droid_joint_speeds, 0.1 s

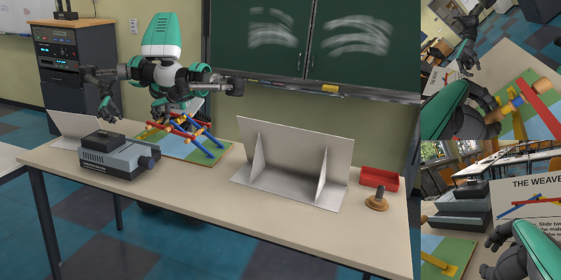R joints 106 57 -87 121 60 -39 95, 567 -21 84, 3 74 -68, 100 -3 2, 28, tips 15 25 124, 24 68 125, 6 68 125, -10 40 66, -21 39 59. L joints 122 65 -93 95 134 -76 -62, 525 209 109, 2 -12 -99, 1 99 -12, 16, tips 15 -30 124, 24 -61 125, 6 -61 125, -10 -43 56, -22 -42 51. Torso joints 113. Base. Camera 1819 1057 715, -83 -37 -42, -42 91 2

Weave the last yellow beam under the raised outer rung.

[0.00, 0.00, 0.00, 0.00, 0.00, 0.00, 0.00, 0.71, 0.000, 0.000, 0.000, 0.000, 0.000, 0.000, 0.000, 0.000, 0.000, 0.000, 0.000, 0.000, 0.000, 0.000, 0.000, -0.06, -0.04, -0.04, 0.13, -0.22, 0.15, 0.10, 0.99, 0.000, 0.000, 0.000, 0.000, 0.000, 0.000, 0.000, 0.000, 0.000, 0.000, 0.000, 0.000, 0.000, 0.000, 0.000, 0.000, 0.000, 0.000, 0.00]
